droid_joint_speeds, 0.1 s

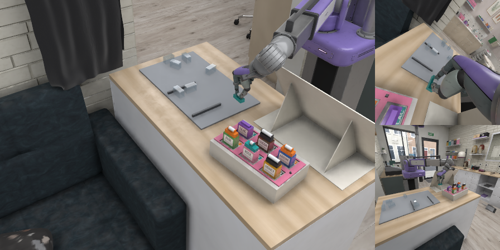R joints -24 94 177 -34 -111 112, 651 157 1050, -1 -1 -100, -10 -100 1, 0, tips 15 38 121, 16 64 122, 7 33 70, -8 29 65, -17 31 57. Torso joints 709. Base. Camera 1453 959 1869, -44 -61 -65, -82 58 1

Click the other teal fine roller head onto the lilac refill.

[-0.23, 0.05, 0.139, -0.07, 0.08, -0.18, 1.00, 0.000, 0.000, 0.000, 0.000, 0.000, 0.000, 0.000, 0.000, 0.000, 0.000, 0.000, 0.000, 0.000, 0.000, 0.000, 0.000, 0.000, 0.000, 0.00]
